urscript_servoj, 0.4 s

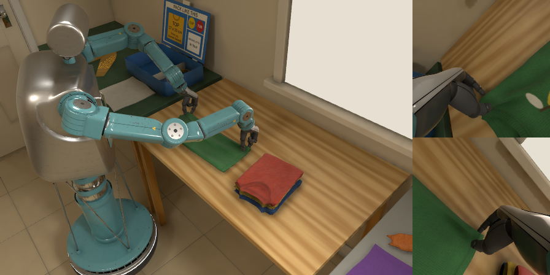R joints 74 16 -45 39 51 -69 -12, 674 -237 28, -25 -11 -96, 88 38 -27, 11, tips 15 28 125, 15 65 125, 7 44 71. L joints 101 23 -116 94 66 -67 102, 533 113 30, -26 -10 -96, -89 -36 28, 13, tips 15 -27 124, 15 -67 125, 6 -43 73. Torso joints 239. Base. Camera 196 -1210 989, 23 73 -64, 93 -35 -7
servoj([1.2933, 0.2867, -0.7913, 0.6771, 0.8837, -1.2097, -0.2123]) # right
rq_move(225) # right
set_thumb([0.015, 0.028, 0.125]) # right
set_index([0.015, 0.065, 0.125]) # right
set_middle([0.007, 0.044, 0.071]) # right
servoj([1.7653, 0.4084, -2.0206, 1.6383, 1.1474, -1.1731, 1.7844]) # left
rq_move(221) # left
set_thumb([0.015, -0.027, 0.124]) # left
set_index([0.015, -0.067, 0.125]) # left
set_middle([0.006, -0.043, 0.073]) # left
set_torso([0.239])
set_base([0.000, 0.000, 0.0000])

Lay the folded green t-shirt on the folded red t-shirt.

servoj([1.3643, 0.2177, -0.7871, 0.5111, 0.8893, -1.1755, -0.2783]) # right
rq_move(200) # right
set_thumb([0.015, 0.020, 0.125]) # right
set_index([0.015, 0.074, 0.126]) # right
set_middle([0.007, 0.044, 0.073]) # right
servoj([1.7728, 0.4128, -2.0086, 1.6033, 1.1703, -1.1694, 1.7362]) # left
rq_move(192) # left
set_thumb([0.015, -0.017, 0.124]) # left
set_index([0.015, -0.076, 0.125]) # left
set_middle([0.007, -0.043, 0.074]) # left
